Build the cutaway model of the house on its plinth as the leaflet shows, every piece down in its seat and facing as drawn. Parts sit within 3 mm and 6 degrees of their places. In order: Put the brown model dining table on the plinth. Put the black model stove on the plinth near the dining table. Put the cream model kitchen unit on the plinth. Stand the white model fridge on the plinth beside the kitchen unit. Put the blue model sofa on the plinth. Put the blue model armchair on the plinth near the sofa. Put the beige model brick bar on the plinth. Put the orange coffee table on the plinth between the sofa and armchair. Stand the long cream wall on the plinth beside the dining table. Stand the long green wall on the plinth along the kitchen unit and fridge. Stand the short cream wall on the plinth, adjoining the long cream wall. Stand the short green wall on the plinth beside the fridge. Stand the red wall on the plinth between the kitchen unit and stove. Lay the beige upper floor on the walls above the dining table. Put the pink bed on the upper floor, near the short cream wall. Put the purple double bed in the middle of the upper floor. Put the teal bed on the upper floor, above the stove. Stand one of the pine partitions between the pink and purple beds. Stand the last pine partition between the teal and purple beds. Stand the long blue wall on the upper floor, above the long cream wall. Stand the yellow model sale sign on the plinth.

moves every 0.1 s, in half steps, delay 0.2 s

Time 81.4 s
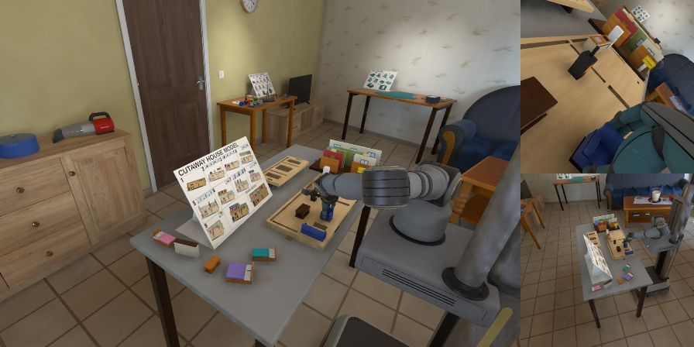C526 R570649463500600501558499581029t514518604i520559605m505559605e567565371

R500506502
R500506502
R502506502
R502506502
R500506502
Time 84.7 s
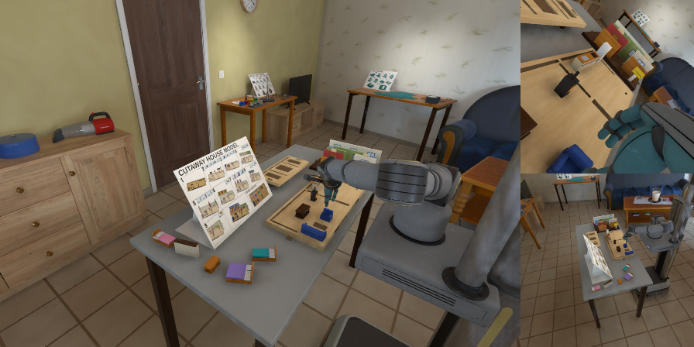C526 R570633463499600501557499582034t513516604i520563606m505563605e572559367

Rt501511498i499494499m500495499
Rt500502500i500498500m500499500
Rt500497500i500502500
Rt499494501m500502501 B501501500
B508505500
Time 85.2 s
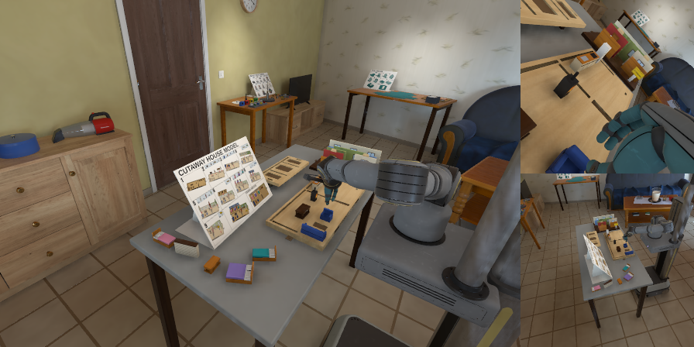C526 R570633463500600501557499582023t513523604i520558605m505559604e572559367

B520513500
B534521501
B543528501
B548530501
B546530501
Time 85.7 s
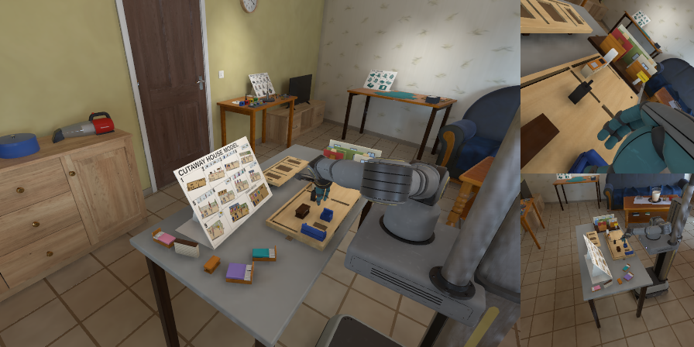C526 R559633463499600501557499582030t513518604i520561605m505560605e564559368

B540525501
B528518501
hold
hold
hold
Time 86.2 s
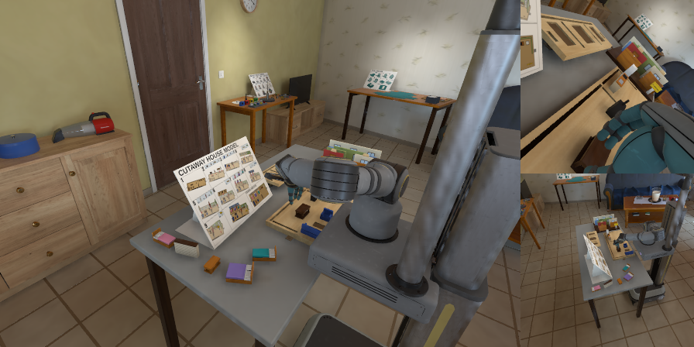C526 R536633465500600501557499582030t513518604i520561605m505560605e540559369

hold
hold
hold
hold
R492490501500494500500
